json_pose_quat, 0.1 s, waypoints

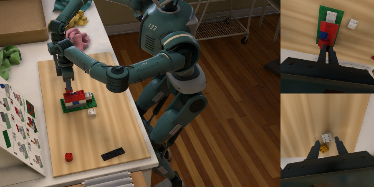R 516 -191 866, 0 0 -100, 98 19 0, 47. L 513 85 927, 1 1 -100, -2 100 1, 9. Base. Camera 584 1429 2035, -22 -72 -66, -96 27 3
{"right": {"position": [0.516, -0.191, 0.866], "rotation": [0.000, -0.635, -0.773, 0.002], "gripper": 0.047}, "left": {"position": [0.513, 0.085, 0.927], "rotation": [0.005, -0.012, 1.000, 0.004], "gripper": 0.009}, "base": [0.000, 0.000, 0.000]}

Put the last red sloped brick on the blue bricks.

{"left": {"position": [0.495, 0.073, 0.926], "rotation": [-0.001, -0.020, 1.000, 0.003], "gripper": 0.000}, "base": [0.001, 0.000, 0.001]}
